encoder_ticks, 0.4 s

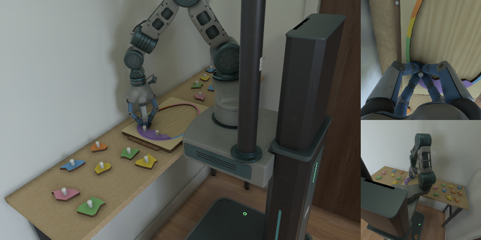R joints 52 -91 22 121 0 36 -101, 421 77 837, 0 0 -100, -76 65 0, 16, tips 0 -18 157, 18 0 157, 0 17 158, -17 0 157. Torso joints 566. Base. Camera -339 800 1454, 53 -67 -52, -81 -58 -8
2639,1015,2301,3427,2049,2463,899,16,0,-18,157,18,0,157,0,17,158,-17,0,157,566,0,0,2048

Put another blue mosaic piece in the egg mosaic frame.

2639,1016,2291,3427,2049,2473,899,24,0,-21,157,22,0,157,0,22,158,-22,0,157,566,0,0,2048
